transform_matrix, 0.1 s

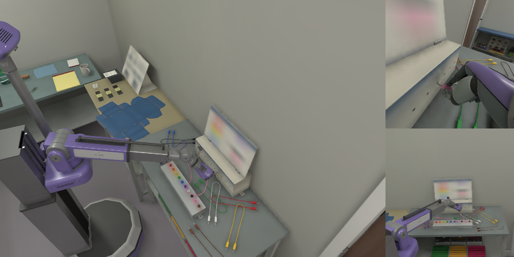R 821 -250 78, 44 18 -88, 39 -92 0, 0, tips 17 42 122, 16 63 122, 7 33 70, -8 29 64, -17 31 56. Base. Camera 440 -1114 1392, 21 68 -70, 95 -32 -3
matrix: 0.806 0.393 0.442 0.821 0.347 -0.920 0.184 -0.250 0.479 0.005 -0.878 0.078; gripper: 0.000; thumb: 0.017 0.042 0.122; index: 0.016 0.063 0.122; middle: 0.007 0.033 0.070; ring: -0.008 0.029 0.064; little: -0.017 0.031 0.056
base: 0.000 0.000 0.000

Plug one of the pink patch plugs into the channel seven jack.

matrix: 0.806 0.393 0.442 0.814 0.347 -0.919 0.185 -0.252 0.479 0.005 -0.878 0.078; thumb: 0.018 0.060 0.113; index: 0.018 0.046 0.118; middle: 0.007 0.033 0.069; ring: -0.008 0.029 0.062; little: -0.017 0.031 0.057
